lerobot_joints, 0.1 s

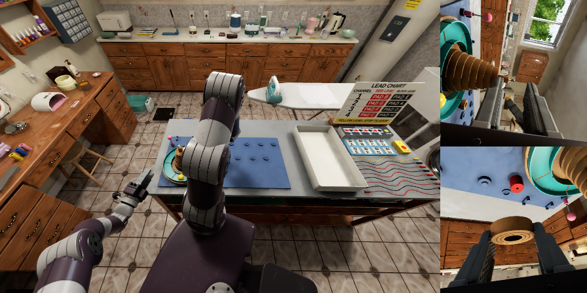R joints 86 18 30 114 -70 -33 24, 203 -580 219, 54 -38 -75, 57 82 0, 50. L joints -37 53 52 51 -52 -75 -71, 407 -281 194, 6 -100 0, 0 0 100, 28. Torso joints 802. Base. Head -69 52. Camera -32 -73 851, 22 -57 -79, -93 -36 0
{"right_j1.pos": 86.1, "right_j2.pos": 18.2, "right_j3.pos": 30.4, "right_j4.pos": 114.4, "right_j5.pos": -70.3, "right_j6.pos": -33.2, "right_j7.pos": 24.0, "right_grip.pos": 53, "left_j1.pos": -36.5, "left_j2.pos": 52.8, "left_j3.pos": 51.8, "left_j4.pos": 51.4, "left_j5.pos": -52.2, "left_j6.pos": -75.0, "left_j7.pos": -71.1, "left_grip.pos": 30, "t1.pos": 802.4, "forward.pos": 0.0, "left.pos": 0.0, "turn_left.pos": 0.0, "pan.pos": -69.2, "tilt.pos": 52.0}

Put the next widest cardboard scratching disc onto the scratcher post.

{"right_j1.pos": 78.7, "right_j2.pos": 15.7, "right_j3.pos": 28.4, "right_j4.pos": 118.2, "right_j5.pos": -75.5, "right_j6.pos": -34.4, "right_j7.pos": 26.2, "right_grip.pos": 51, "left_j1.pos": -36.5, "left_j2.pos": 52.8, "left_j3.pos": 51.8, "left_j4.pos": 51.4, "left_j5.pos": -52.2, "left_j6.pos": -75.0, "left_j7.pos": -71.1, "left_grip.pos": 30, "t1.pos": 802.4, "forward.pos": 0.0, "left.pos": 0.0, "turn_left.pos": 0.0, "pan.pos": -69.0, "tilt.pos": 52.1}
